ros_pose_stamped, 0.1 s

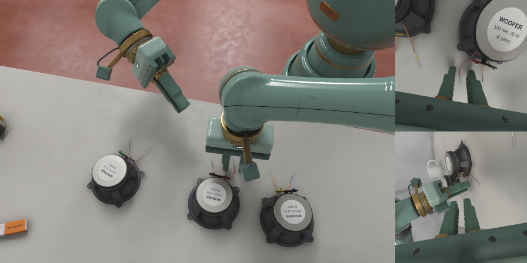R 609 63 96, -12 90 -41, 14 -40 -91, 11. L 573 199 22, 7 6 -100, 76 -65 1, 20. Camera 760 391 631, -24 -42 -87, -85 53 -3
right_pose: {position: {x: 0.6090, y: 0.0628, z: 0.0958}, orientation: {x: -0.836, y: -0.090, z: 0.014, w: 0.541}}
right_gripper: {position: 0.0110}
left_pose: {position: {x: 0.5735, y: 0.1993, z: 0.0224}, orientation: {x: -0.908, y: -0.417, z: -0.046, w: 0.015}}
left_gripper: {position: 0.0201}

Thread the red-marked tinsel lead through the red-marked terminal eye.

right_pose: {position: {x: 0.6089, y: 0.0628, z: 0.0958}, orientation: {x: -0.836, y: -0.090, z: 0.014, w: 0.541}}
left_pose: {position: {x: 0.5715, y: 0.1980, z: 0.0207}, orientation: {x: -0.878, y: -0.478, z: -0.018, w: 0.006}}
left_gripper: {position: 0.0171}
